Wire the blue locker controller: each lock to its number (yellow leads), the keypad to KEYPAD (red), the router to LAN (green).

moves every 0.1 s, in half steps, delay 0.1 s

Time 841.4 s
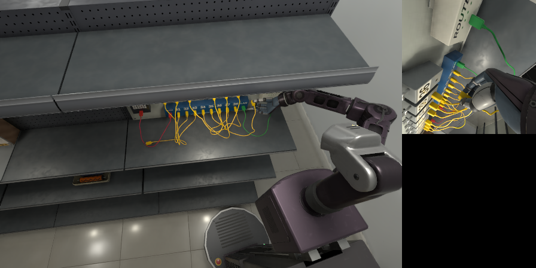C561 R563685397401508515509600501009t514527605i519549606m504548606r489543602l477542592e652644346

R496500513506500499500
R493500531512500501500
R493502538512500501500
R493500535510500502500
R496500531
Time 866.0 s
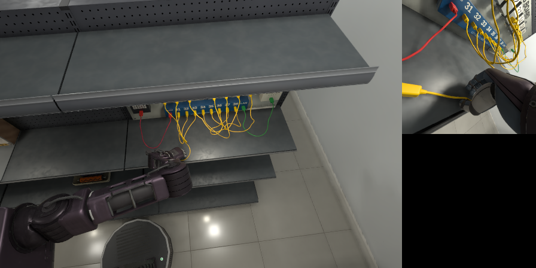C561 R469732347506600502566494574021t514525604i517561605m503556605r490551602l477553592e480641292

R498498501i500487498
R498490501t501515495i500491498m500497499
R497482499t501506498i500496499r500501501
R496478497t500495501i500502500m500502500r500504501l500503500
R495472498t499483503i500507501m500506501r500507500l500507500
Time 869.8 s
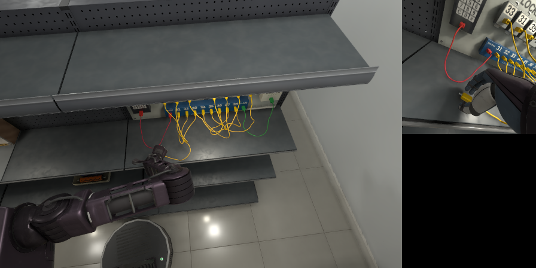C561 R443726349477596513524493597026t513520605i517559605m503559605r490559602l477561592e482639286

hold
R496500502
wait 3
R502506504
R505512509
R508516511
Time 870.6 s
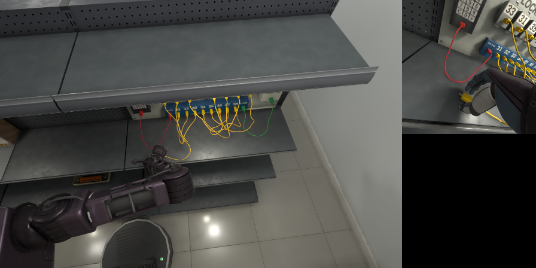C561 R443727349477596513524493597026t513520605i517559605m503559605r490559602l477561592e481639287

R508516511
R507516510
R502516508
R500512504
R499508503
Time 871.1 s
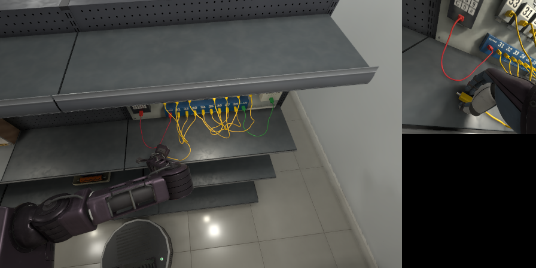C561 R445731352477596513524493597026t513520605i517559605m503559605r490559602l477561592e480641291

R498504501
R496502500
hold
Rt500506500i500495500m500495500r500495500l500495500
hold
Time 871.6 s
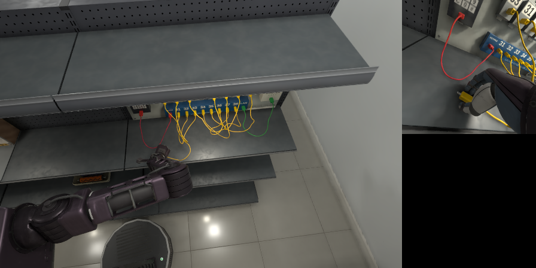C561 R445732352477596513524493597026t513520605i517559605m503559605r490559602l477561592e480642291

Rr500495500
Rt500505500i500495500m500495500r500495500l500495500
Rt500505500i500495500m500495500r500495500l500495500
Rt500505500i500495500m500495500r500495500l500495500
Rt500501500i500499500m500499500r500494500l500494500
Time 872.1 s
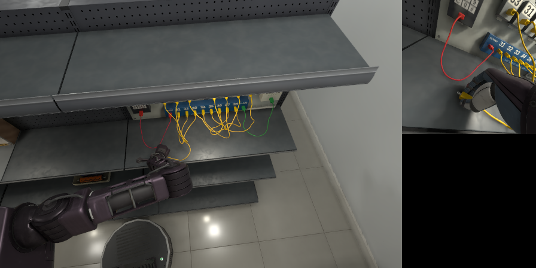C561 R445732352477596513524493597012t513527605i517552606m503551605r490553602l477553592e480642291

Rt500508497i500496498m500499499r500494500
Rt501515494i500493497m500497498r500496500
Rt502519492i500490496m500495497r499499501
hold
Rt501516494m501494498
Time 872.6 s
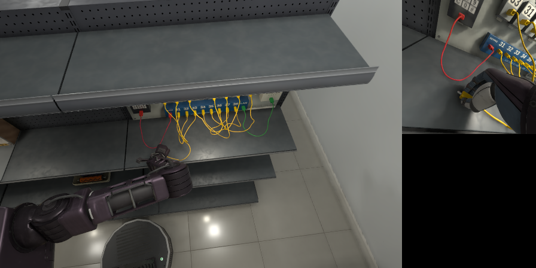C561 R445732353477596513524493597009t513530604i518551605m503551605r489548602l477547592e480642291

Ri499489496r500499500
hold
hold
hold
R501496493499504503500t502518493i499488496
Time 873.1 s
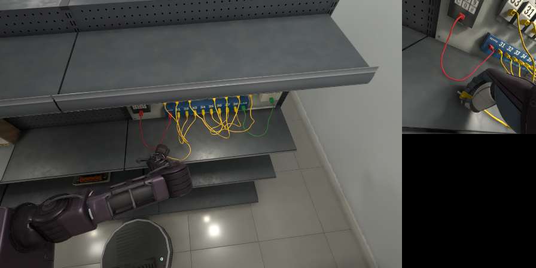C561 R445732353477596513524492597009t513530604i517551605m504551605r489548603l477547592e480642291

R504484487499508503500t502519493
R513470482501512502500m500493497
R519458476503518501500t501512496i500491497m500496498r500498499
R530450471509528504500
R541450465518538509500
